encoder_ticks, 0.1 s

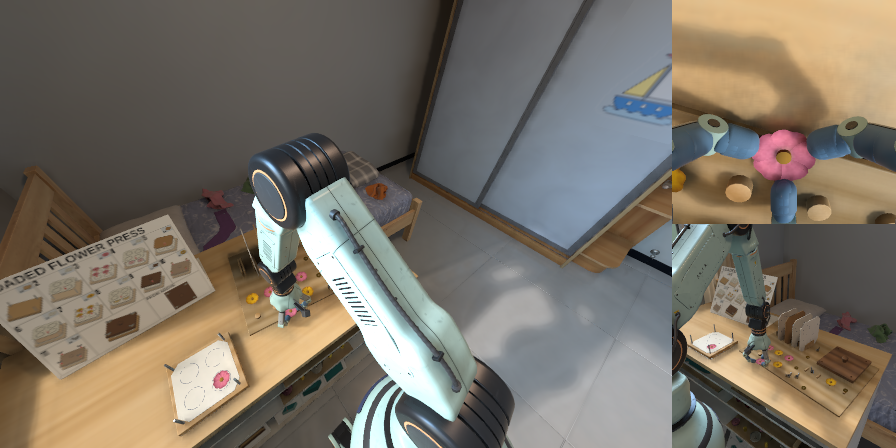R joints -9 39 118 -4 17 -58, 405 70 6, 0 0 -100, 32 95 0, 35, tips 0 -26 132, 21 13 132, -22 13 131. Torso joints 295. Base. Camera 36 161 751, 57 -43 -70, -60 -80 0
1943,2494,3386,2006,2240,1384,35,0,-26,132,21,13,132,-22,13,131,295,0,0,2048

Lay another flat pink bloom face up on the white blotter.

1942,2487,3388,2008,2246,1383,19,0,-24,131,17,10,130,-18,11,129,295,0,0,2048
